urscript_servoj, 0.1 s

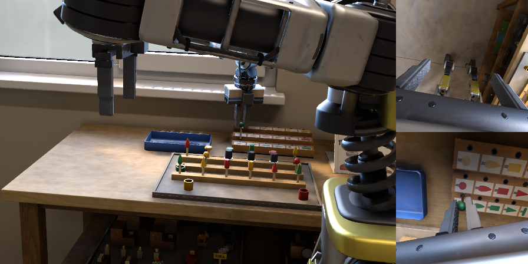R joints 64 95 -100 68 -77 54 -144, 248 -691 83, 4 -9 -99, -92 -39 0, 14. L joints 101 27 -86 104 -78 96 -102, 399 64 314, 0 0 -100, 0 -100 0, 110. Torso joints 460. Base. Camera 148 847 502, 14 -95 -28, -99 -16 4
servoj([1.1213, 1.6661, -1.7376, 1.1822, -1.3384, 0.9462, -2.5057]) # right
rq_move(222) # right
servoj([1.7582, 0.4706, -1.4975, 1.8113, -1.3694, 1.6831, -1.7832]) # left
rq_move(0) # left
set_torso([0.460])
set_base([0.000, 0.000, 0.0000])

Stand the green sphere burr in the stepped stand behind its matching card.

servoj([1.1129, 1.6551, -1.7472, 1.1763, -1.3300, 0.9299, -2.5046]) # right
rq_move(237) # right
